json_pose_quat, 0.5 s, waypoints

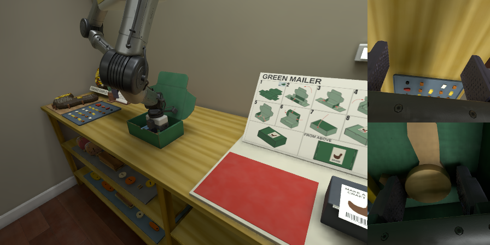R 15 -36 23, 0 0 -100, 30 -95 0, 66. L -43 224 183, 0 0 -100, -95 -30 0, 94. Base. Camera -263 -781 478, 44 78 -45, 85 -52 -7
{"right": {"position": [0.015, -0.036, 0.023], "rotation": [0.000, -0.989, -0.151, 0.000], "gripper": 0.066}, "left": {"position": [-0.043, 0.224, 0.183], "rotation": [0.001, 0.807, -0.591, 0.001], "gripper": 0.094}, "base": [0.000, 0.000, 0.000]}

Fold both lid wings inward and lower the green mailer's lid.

{"right": {"position": [0.014, -0.036, 0.061], "rotation": [0.001, -0.988, -0.155, 0.000], "gripper": 0.063}, "left": {"position": [-0.039, 0.224, 0.184], "rotation": [0.011, 0.807, -0.591, 0.001], "gripper": 0.079}}
